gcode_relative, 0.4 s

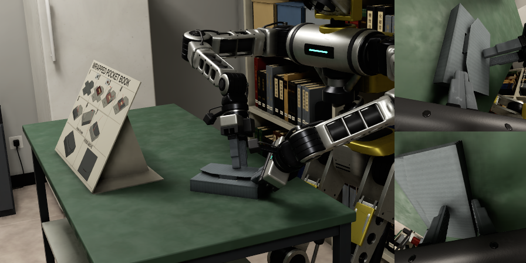R 450 76 40, 20 37 -91, -78 -49 -38, 38. L 486 196 46, 2 -82 -58, -71 -42 57, 0. Base. Camera 1334 1326 572, -50 -82 -28, -84 53 -5

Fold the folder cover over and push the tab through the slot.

T1 G91 G1 X0.2 Y1.2 Z-6.9 A0.0 B0.0 C0.0 S37.8
